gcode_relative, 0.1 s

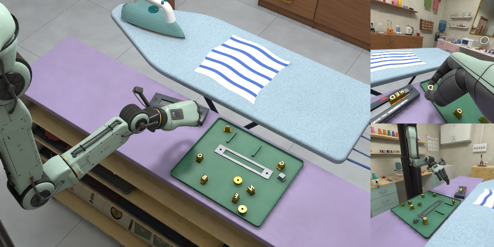R 602 104 117, 43 35 -83, 86 -42 27, 4, tips 19 39 148, 21 70 150, 8 54 76, -13 52 67. Camera 43 -875 1408, 31 57 -76, 87 -49 -1

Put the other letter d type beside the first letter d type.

G91 G1 X1.7 Y9.5 Z-0.8 A-0.5 B0.3 C4.0 S0.0
